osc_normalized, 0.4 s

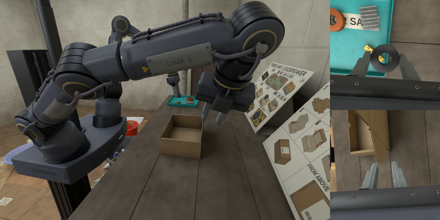R 603 -177 1046, -20 47 -86, 97 -1 -22, 26. L 411 408 943, 21 0 -98, -3 -100 0, 55. Base. Camera 583 -580 1219, -23 90 -36, 97 24 -3

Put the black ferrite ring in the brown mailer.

[0.000, 0.000, 0.000, 0.000, 0.000, 0.000, 0.53, 0.181, -0.654, 0.060, 0.000, 0.000, 0.000, 0.18, 0.000, 0.000, 0.000]
